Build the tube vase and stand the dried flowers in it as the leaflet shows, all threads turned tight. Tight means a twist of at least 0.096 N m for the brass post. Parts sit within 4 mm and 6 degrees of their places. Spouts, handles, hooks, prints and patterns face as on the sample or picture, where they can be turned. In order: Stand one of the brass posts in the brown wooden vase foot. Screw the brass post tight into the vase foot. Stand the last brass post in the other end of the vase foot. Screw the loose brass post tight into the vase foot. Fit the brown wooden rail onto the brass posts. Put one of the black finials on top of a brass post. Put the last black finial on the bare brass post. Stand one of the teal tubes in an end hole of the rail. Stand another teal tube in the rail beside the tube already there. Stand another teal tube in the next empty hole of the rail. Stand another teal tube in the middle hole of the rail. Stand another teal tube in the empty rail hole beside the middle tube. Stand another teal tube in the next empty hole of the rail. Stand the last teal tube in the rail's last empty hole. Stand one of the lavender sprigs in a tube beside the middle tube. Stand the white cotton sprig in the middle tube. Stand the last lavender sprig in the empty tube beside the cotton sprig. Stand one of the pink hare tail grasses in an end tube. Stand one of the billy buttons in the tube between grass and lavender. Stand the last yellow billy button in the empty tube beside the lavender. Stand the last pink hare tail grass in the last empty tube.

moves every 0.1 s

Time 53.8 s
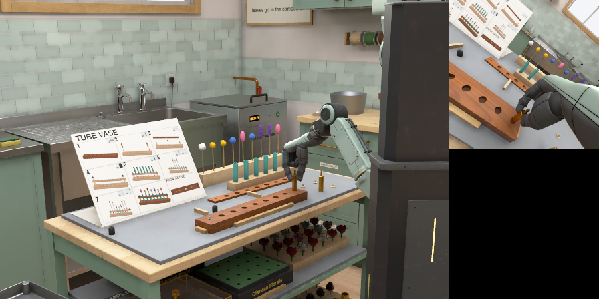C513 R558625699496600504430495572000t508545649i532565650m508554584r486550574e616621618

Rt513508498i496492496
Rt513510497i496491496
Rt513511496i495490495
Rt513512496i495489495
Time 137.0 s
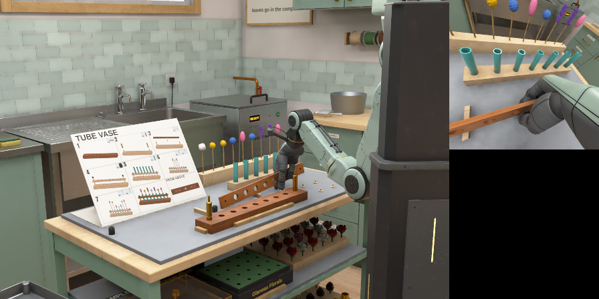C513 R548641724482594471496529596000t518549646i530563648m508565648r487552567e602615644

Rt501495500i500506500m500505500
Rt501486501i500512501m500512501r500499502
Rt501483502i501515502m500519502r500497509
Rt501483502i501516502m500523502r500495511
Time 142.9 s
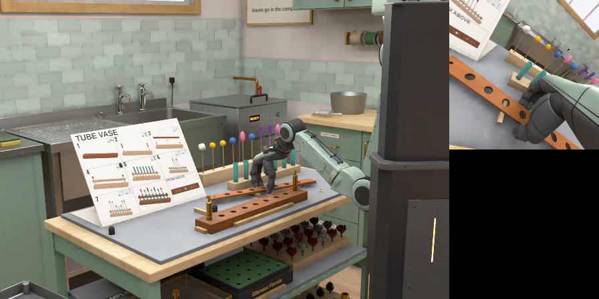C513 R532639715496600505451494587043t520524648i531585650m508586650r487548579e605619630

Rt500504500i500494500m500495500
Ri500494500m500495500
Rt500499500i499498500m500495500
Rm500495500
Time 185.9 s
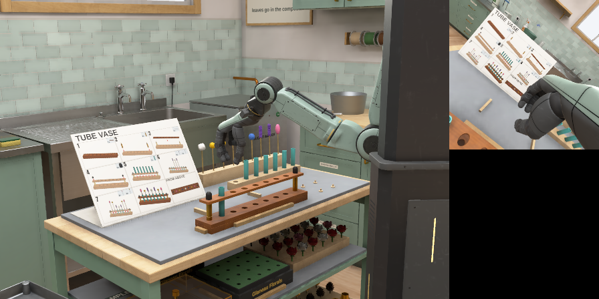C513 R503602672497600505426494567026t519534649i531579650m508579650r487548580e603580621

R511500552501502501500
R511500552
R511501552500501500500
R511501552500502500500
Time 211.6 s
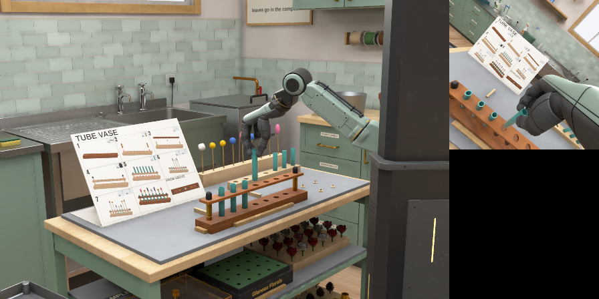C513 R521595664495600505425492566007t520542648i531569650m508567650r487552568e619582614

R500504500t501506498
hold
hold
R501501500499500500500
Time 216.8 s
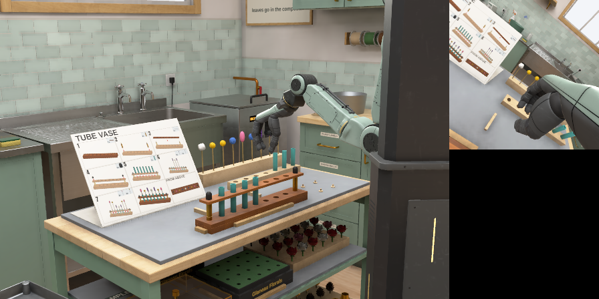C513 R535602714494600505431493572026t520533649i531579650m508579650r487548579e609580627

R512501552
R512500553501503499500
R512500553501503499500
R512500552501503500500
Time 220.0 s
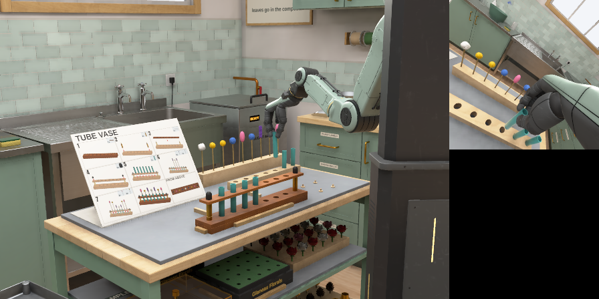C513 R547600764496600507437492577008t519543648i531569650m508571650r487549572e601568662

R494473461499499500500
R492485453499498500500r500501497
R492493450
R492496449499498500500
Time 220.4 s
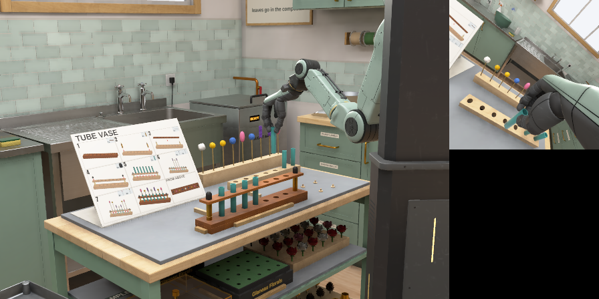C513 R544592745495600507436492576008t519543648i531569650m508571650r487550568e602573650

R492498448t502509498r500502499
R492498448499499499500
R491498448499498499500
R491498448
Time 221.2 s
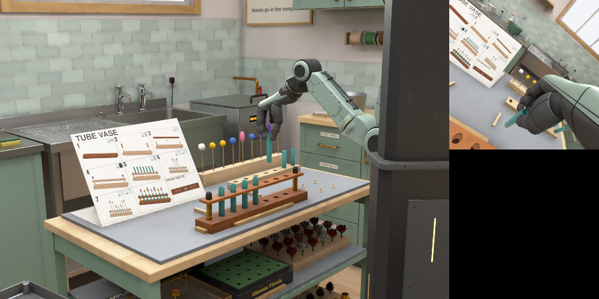C513 R536589696496600506432492573008t519543649i531569650m508571650r487552567e611581623

R491498448499498500500t503510497
R491498450
R493504457
R495510466499499500500
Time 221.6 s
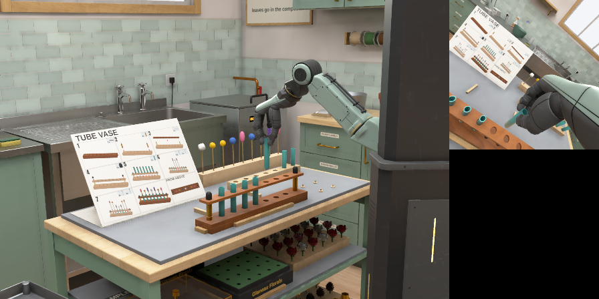C513 R532590676496600506431493572008t520543649i531569650m508571650r487552567e617582615

R497515479
R498517491499499500500
R499512498
hold
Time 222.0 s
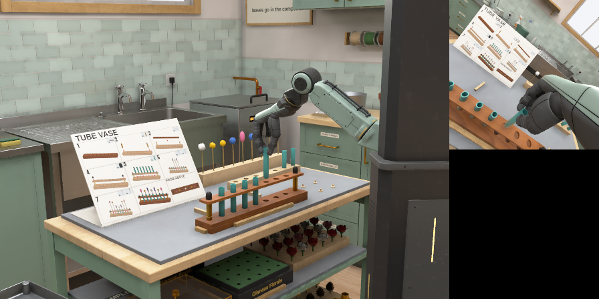C513 R531595672496600505431493572008t520543649i531569650m508571650r487552567e622581612

hold
hold
R500501498
R500503497
R500505498
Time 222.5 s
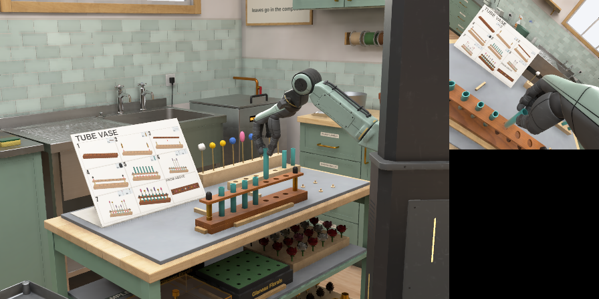C513 R531596672496600505431493572008t520543649i531569650m508571650r487552567e623581611

R500506500
R500507500
R500508500
R500508500
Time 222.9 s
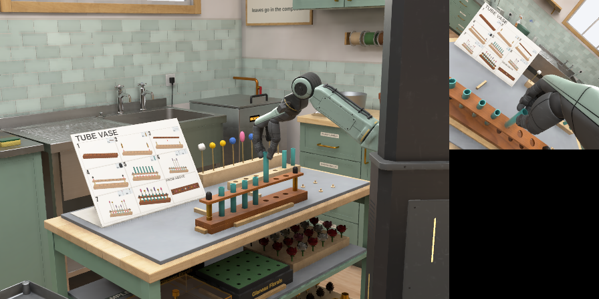C513 R531599671496600505431493572008t520543649i531569650m508571650r487552567e624581611

R501506500
R501503500
R500501500
hold
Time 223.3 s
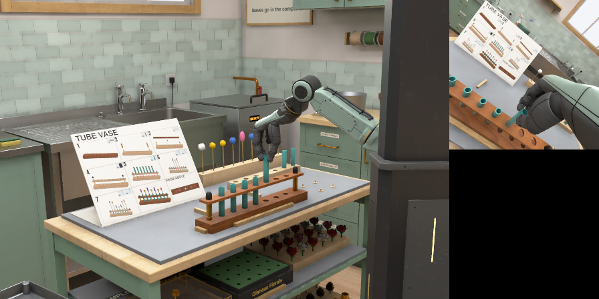C513 R531601671496600505431493572008t520543649i531569650m508571650r487552567e625581610

hold
R500508500500500499500
R500518500
R500526500
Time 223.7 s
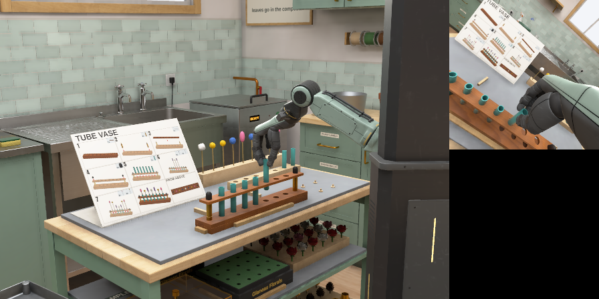C513 R531606671497600505430494572008t520543649i531569650m508571650r487552567e626581609

R500529501
R500525500
R500517500
R500510500
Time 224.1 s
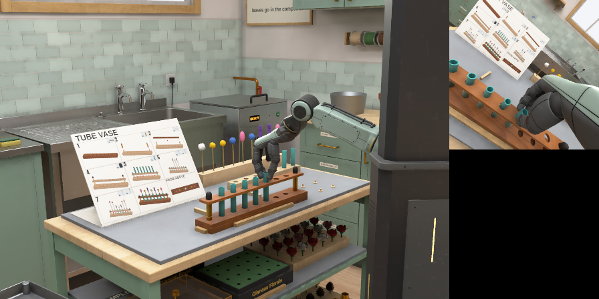C513 R531616672497600505430494572008t520543649i531569650m508571650r487552567e629581608

R501506500
hold
hold
hold
Rt501505499i500498499m500497499
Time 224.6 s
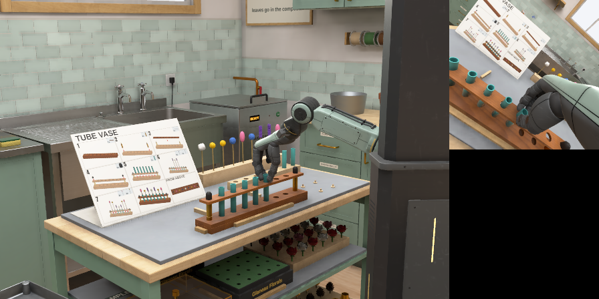C513 R531617672496600505431494572008t520543649i531569650m508571650r487552567e630581607

Rt499500500i500499500m500499500
Rt500499500i500501500m500501500
hold
Rt501500500i500502500m500502500
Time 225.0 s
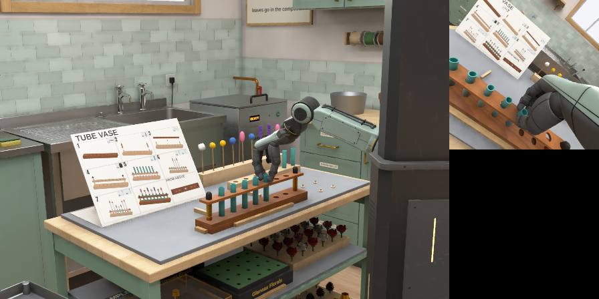C513 R531617672496600505431494572011t519541649i531571650m508572650r487552567e630581607

Rt500499500
Rt500495500i500505500m500505500r500500501
Rt500492500i500507500m500507500r500498505
Rr500499506
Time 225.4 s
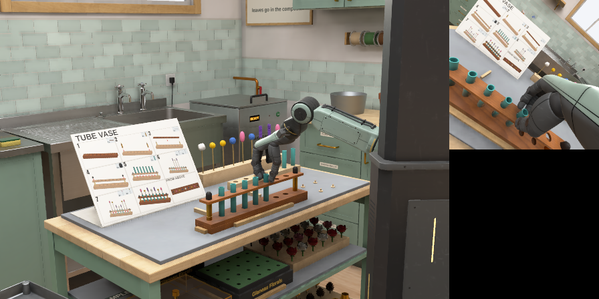C513 R531617672497600505431494572023t519536649i531577650m508578650r487551570e630581607

Rm500502500r500499506
Rt500499500r500499506
Rr500498505
R500493499r500498504
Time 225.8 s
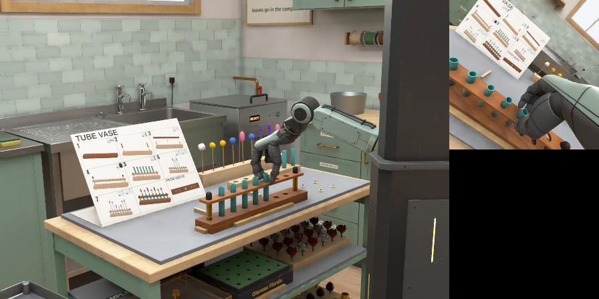C513 R531617672497600505431494572026t519533649i531579650m508579650r487550577e630581607

R500479499r500499503
R501468504
R502465511
R505473523500501500500
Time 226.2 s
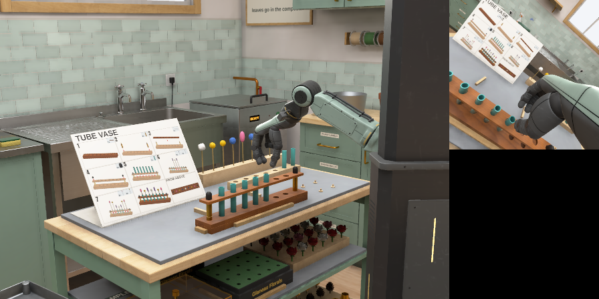C513 R532603675496600505431493572026t519533649i531579650m508579650r487549580e626581609

R509487539500502500500
R511496549500503500500
R512500553500503500500
R512501553500503500500
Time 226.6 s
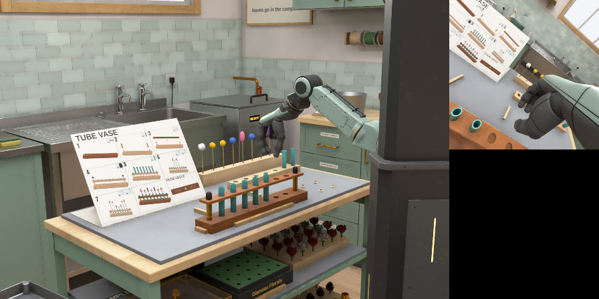C513 R537602696496600505433494574026t519533649i531579650m508579650r487549580e617582615

R513501553501503500500
R513501553501503500500
R512501553501503500500
R512500553501503500500
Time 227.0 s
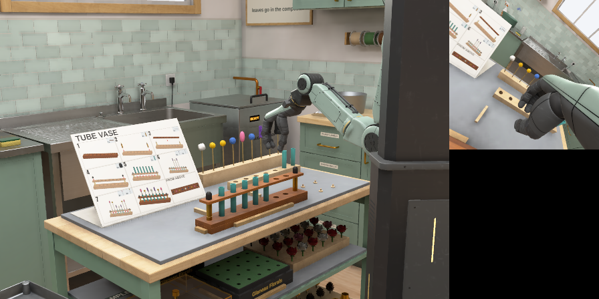C513 R543602717496600505436494577026t519533649i531579650m508579650r487549580e610580627

R512500553501503500500
R512501553501503500500
R512501553501503500500
R512500553501503500500
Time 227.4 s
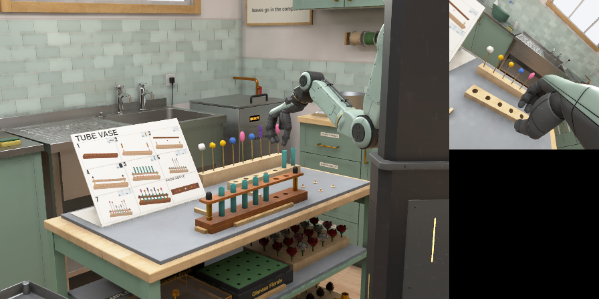C513 R549602741496600505439494579026t519533649i531579650m508579650r487549580e606576643

R512500553501503500500
R512502553501503500500
R512503552501502500500
R510509546501502500500
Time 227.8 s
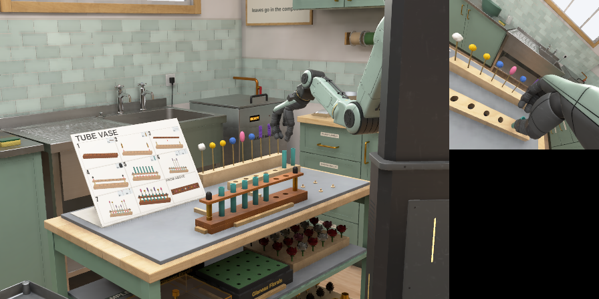C513 R556603767496600505443494582026t519533649i531579650m508579650r487549580e604569660

R508520537501502500500
R504527523
R502526510502501500500
R500519502
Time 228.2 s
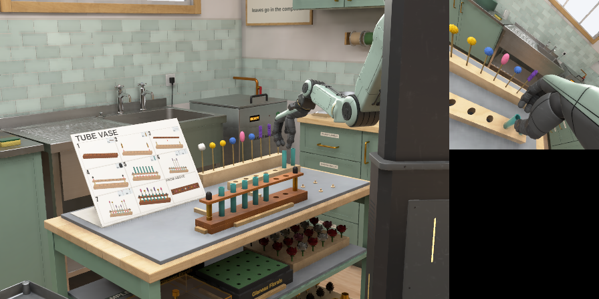C513 R558614776496600505444493583026t519533649i531579650m508579650r487549580e604565668

R498509499
hold
hold
hold
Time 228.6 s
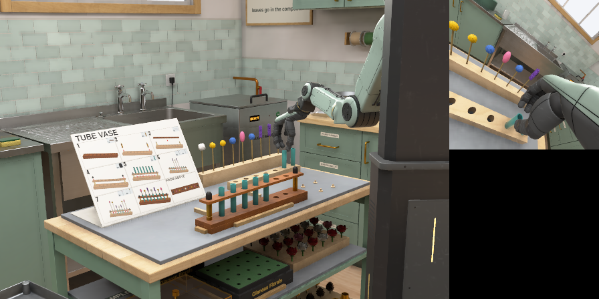C513 R557615776496600506444493583026t519533649i531579650m508579650r487549580e604565667

R501507501t500505500i500496500m500496500
R501512502499501500500t500506500i500494500m500495500
R500512501t500506500m500495500
R500510501t500505500i500494500m500495500
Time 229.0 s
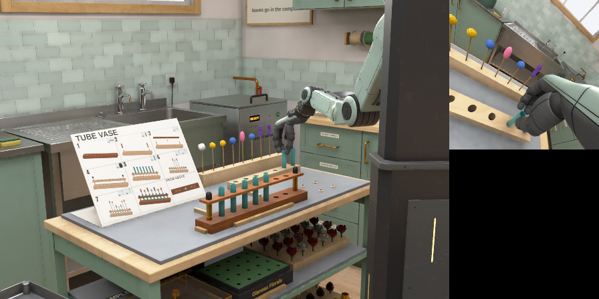C513 R558619776496600505445493583016t520539649i531574650m508574650r487549580e604565668

R500508500t500505500i500494500m500495500
R500505500t500505500i500494500m500495500
Rt500500499i500494500m500499500
Rt500504498i499498499m500499499r500500499
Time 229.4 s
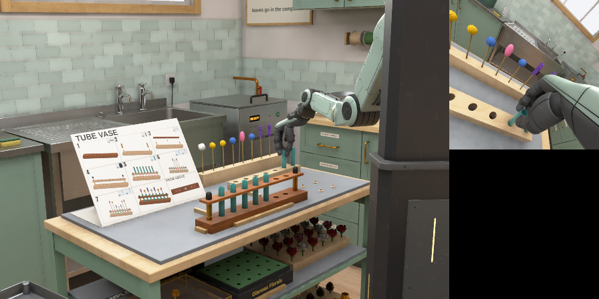C513 R558621776496600506445493583009t519540649i532568651m508570650r487549580e604565668

Rt501509497i499497498m500497498r500500497
Rt501512497m500496498r500500496
R500498500t501509498m500497499
R500487499i499496499r500500497
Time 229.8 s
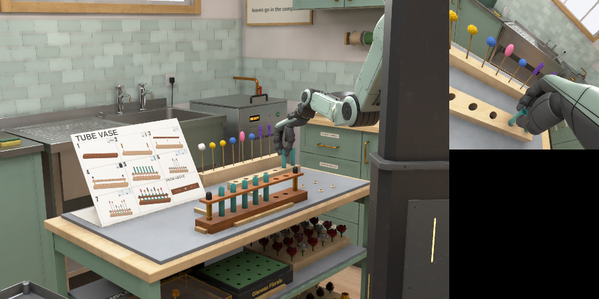C513 R558621776496600505445494583008t519543648i531569650m508570650r487549576e604565668

R500473500r500500497
R500460499m499496498r500500497
R499453495500499500500t501509498r500500497
R497454484t502510497i499495498m500495498r500501497
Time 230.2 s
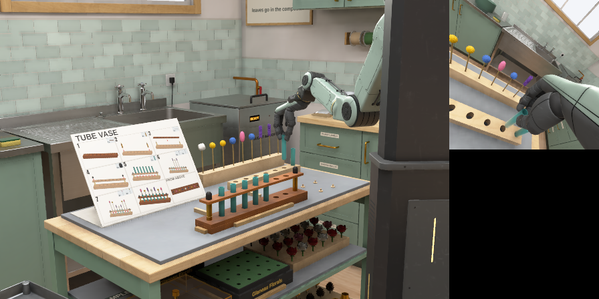C513 R557603774496600506444493583007t519543649i531569650m508570650r487549572e604565668

R496460473500498500500m500495498r500501497
R494473461499498500500r500501497
R492485452499498500500r500501497
R491493449499497500500
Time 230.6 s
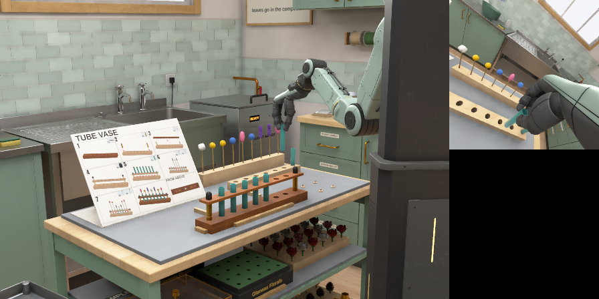C513 R554592757496600507442492581007t519543648i531569650m508570650r487550568e604570658

R492497448499497500500
R492498448499497500500r499501499
R491498448499497500500
R491498448499497500500
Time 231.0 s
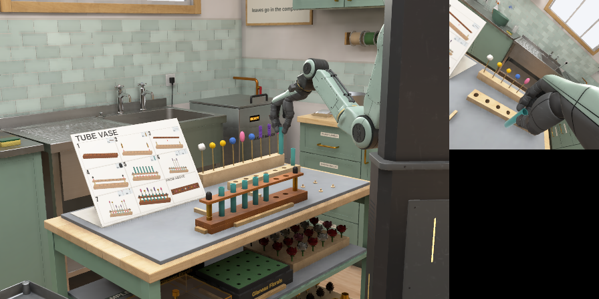C513 R550591734495600507439492579007t519543648i531569650m508570650r486551567e606577643

R491498448499496500500
R492498448499496500500
R492498447498497500500
R491498448498497500500
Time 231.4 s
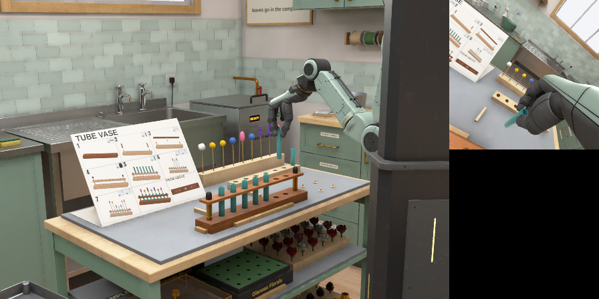C513 R546589711495600506435492576007t519543648i531569650m508570650r486551567e610580628

R491498448499497500500
R491498448499497500500
R492499449499497500500
R493504456499497500500
